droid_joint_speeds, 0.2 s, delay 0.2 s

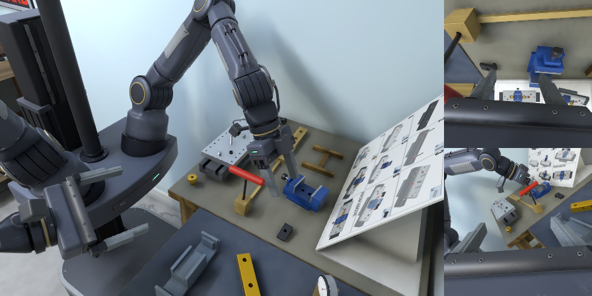R joints 15 9 -20 116 63 85 70, 395 -207 149, 34 93 -17, 83 -38 -40, 110. L joints -4 34 24 89 -53 47 -139, 589 73 71, 49 -9 -87, 17 99 0, 72. Torso joints 405. Base. Camera 729 -433 547, -42 68 -60, 84 54 2

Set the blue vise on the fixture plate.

[0.00, 0.00, 0.00, 0.00, 0.00, 0.00, 0.00, 0.00, 0.18, 0.05, 0.01, -0.18, 0.06, 0.00, -0.26, 0.34, 0.000, 0.000, 0.000, 0.00]
